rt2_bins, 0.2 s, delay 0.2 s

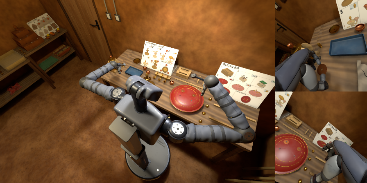R 470 -241 373, -1 0 -100, 100 0 -1, 61, tips 15 -5 124, 15 98 126, 6 44 75, -10 40 66, -21 39 59. L 420 600 165, 0 0 -100, -80 -60 -1, 19, tips 17 -21 107, 17 -67 108, 6 -44 64, -10 -42 57, -22 -41 52. Base. Camera -213 -275 1165, 41 44 -80, 60 -79 -12

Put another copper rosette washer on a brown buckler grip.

0 128 128 128 128 128 128 93 128 128 128 128 128 128 128 128 128 128 128 128 128 128 128 132 103 157 128 128 116 245 128 128 128 128 128 128 128 128 128 128 128 128 128 128 128 128 128 128
